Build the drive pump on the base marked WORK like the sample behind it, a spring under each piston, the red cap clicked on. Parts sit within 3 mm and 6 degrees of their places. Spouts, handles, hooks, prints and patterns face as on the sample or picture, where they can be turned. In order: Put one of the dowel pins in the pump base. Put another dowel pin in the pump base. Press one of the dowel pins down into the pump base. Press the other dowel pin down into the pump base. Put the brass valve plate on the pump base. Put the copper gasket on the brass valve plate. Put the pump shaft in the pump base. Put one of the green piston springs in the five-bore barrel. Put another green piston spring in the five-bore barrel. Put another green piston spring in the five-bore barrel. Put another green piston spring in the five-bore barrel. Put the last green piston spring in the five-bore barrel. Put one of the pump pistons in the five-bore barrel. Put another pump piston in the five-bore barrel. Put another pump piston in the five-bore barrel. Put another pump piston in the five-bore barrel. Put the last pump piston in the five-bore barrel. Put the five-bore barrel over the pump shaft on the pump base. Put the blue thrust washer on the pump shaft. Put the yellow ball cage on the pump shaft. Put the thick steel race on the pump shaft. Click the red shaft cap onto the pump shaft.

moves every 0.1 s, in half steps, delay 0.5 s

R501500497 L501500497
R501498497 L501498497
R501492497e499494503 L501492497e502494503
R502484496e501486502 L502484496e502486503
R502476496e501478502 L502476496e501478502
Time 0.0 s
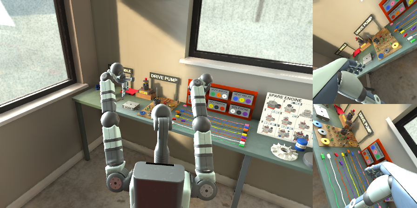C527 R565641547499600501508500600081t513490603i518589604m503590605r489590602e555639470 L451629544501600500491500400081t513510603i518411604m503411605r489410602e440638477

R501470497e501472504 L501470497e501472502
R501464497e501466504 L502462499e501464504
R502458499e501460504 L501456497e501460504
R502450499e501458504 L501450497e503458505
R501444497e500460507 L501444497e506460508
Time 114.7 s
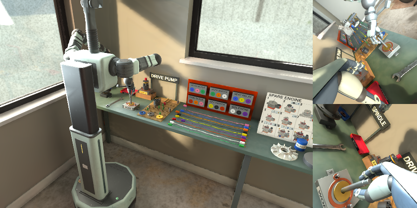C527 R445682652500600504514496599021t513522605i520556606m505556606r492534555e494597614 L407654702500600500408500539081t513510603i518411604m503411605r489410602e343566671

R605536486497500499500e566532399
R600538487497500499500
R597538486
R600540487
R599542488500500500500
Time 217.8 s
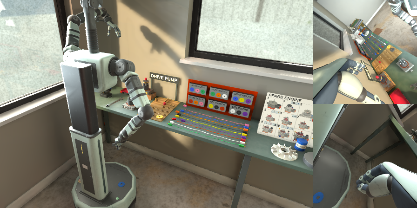C527 R430750560500600501447499585000t512535604i520541605m505542605r492535551e482648516 L407572702500600500408500539081t513510603i518411604m503411605r489410602e347540653

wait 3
R499500498 L498500497
R499504498 L498504497
R499512498e501514502 L498512497e503512501
R500522500e503524501 L499520498e506524501
R500528500e502532499 L501528497e506532501
R499534498e502536499 L499534498e503538501
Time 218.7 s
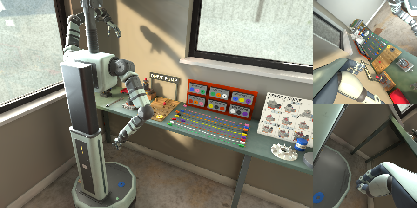C527 R430750560500600501448499585000t512535604i520541605m505542605r492535551e483648516 L407572703500600500408500539081t513510603i518411604m503411605r489410602e347540653

R499542498e500542500 L499542498e500544500
R499550498e497548502 L498548497e498546501
R499554498e493550505 L498554497e496546501
R499552498e495550503 L498552497e497546502
R500546500e498546501 L499544498e501546502
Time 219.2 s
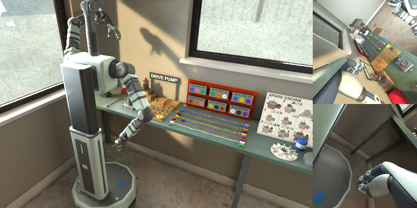C527 R430755560500600501448499585000t512535604i520541605m505542605r492535551e483652516 L407577702500600500408500539081t513510603i518411604m503411605r489410602e347544653

R500542500e500544500 L499540498e503544501
R499542498e500542500 L499540498e503544501
R499544498e500544500 L499542496e500544500
R499544498e500544500 L498544497e500544500
R499542498e502542499 L499542498e501544502
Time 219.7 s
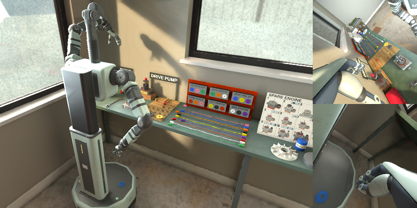C527 R430768560500600501448499585000t512535604i520541605m505542605r492535551e482664516 L407590702500600500408500539081t513510603i518411604m503411605r489410602e346556653

R499542498e500544500 L499542498e501544502
R500542500e501542502 L499540498e503544501
R500542500e503544501 L499540498e503544501
R500542500e500544500 L499542498e501544502
R499542498e500544500 L498544497e500544500
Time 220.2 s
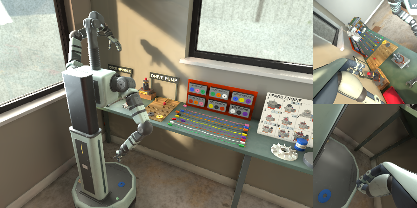C527 R430780560500600501448499585000t512535604i520541605m505542605r492535551e482676516 L407602702500600500408500539081t513510603i518411604m503411605r489410602e346567653

R499542498e500542500 L498542497e500544500
R499544498e500544500 L501542497e500544500
R500542500e500542500 L499540498e501544502
R500540500e500542500 L499540498e503544501
R500542500e500544500 L499542498e503544501
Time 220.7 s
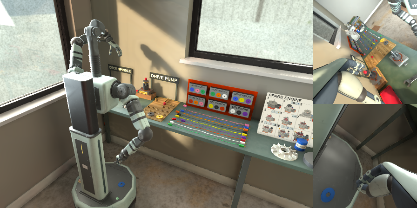C527 R430791560500600501448499585000t512535604i520541605m505542605r492535551e482687516 L407613703500600500408500539081t513510603i518411604m503411605r489410602e346578653

R499546498e498544501 L501544497e500544500
R499544498e501544502 L498542497e500544500
R500540500e503542501 L498540497e500544500
R500542500e502542499 L499540498e503544501
R500544500e498544501 L499544498e501544502
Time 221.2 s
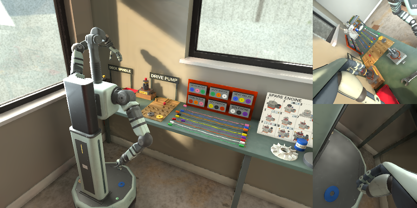C527 R430802560500600501448499585000t512535604i520541605m505542605r492535551e482698516 L407624703500600500408500539081t513510603i518411604m503411605r489410602e346590653

R499542498e500542500 L499542498e501544502
R500542500e500544500 L499542498e500544500
R499542498e500542500 L499540498e503544501
R499542498e500542500 L499542498e503544501
R500542500e500544500 L501542497e501544502
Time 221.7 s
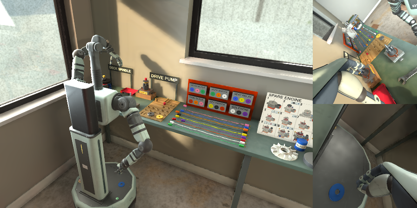C527 R430813560500600501448499585000t512535604i520541605m505542605r492535551e482710516 L407635702500600500408500539081t513510603i518411604m503411605r489410602e346601653

R500542500e500544500 L499542498e500544500
R500540500e503542501 L499538498e502544499
R499532498e506538498 L499530498e504542499
R500524500e505528497 L499522498e504534499
R499516498e503518498 L499514498e503520501
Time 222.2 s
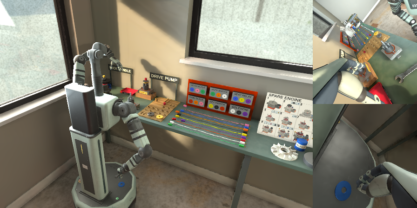C527 R430825560500600501448499585000t512535604i520541605m505542605r492535551e482721516 L407647702500600500408500539081t513510603i518411604m503411605r489410602e346612653

R502508499 L499508498e501508502
Le500502500
hold
hold
hold
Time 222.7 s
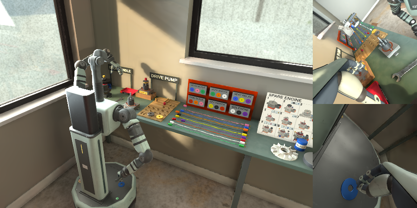C527 R430833560500600501448499585000t512535604i520541605m505542605r492535551e483731516 L407655703500600500408500539081t513510603i518411604m503411605r489410602e347623653

Rt500501500i500502501m500498499
Rt500489502i501515503m499493491
Rt500474503i499531503m499489476r500499502
Rt498461499i494541498m500494465r500499503
Rt501468498i493531496m501502470r500499504
Rt500478496i494518495m501504484
hold
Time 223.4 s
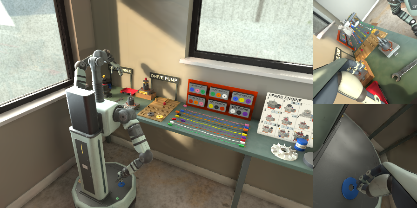C527 R430834560500600501448499585000t512534604i520543606m505541605r492535551e483732516 L407656703500600500408500539081t513510603i518411604m503411605r489410602e347624653

Rm500501497
hold
hold
Rt501499500
hold
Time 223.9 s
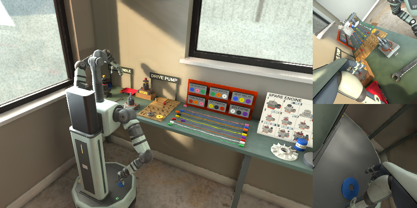C527 R430834560500600501448499585056t512493604i514587604m505535565r492534555e483732516 L407656703500600500408500539081t513510603i518411604m503411605r489410602e347624653

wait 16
R498514501500504500500t499503501i499490499
R497528502500508500500t499507502i499488497
R498530504500508500500t500509499i500490495
R498522504501506502500t500511494i500495494
R498512501t501509494i500499500
Rt501506501i500495499m500500499r500500499
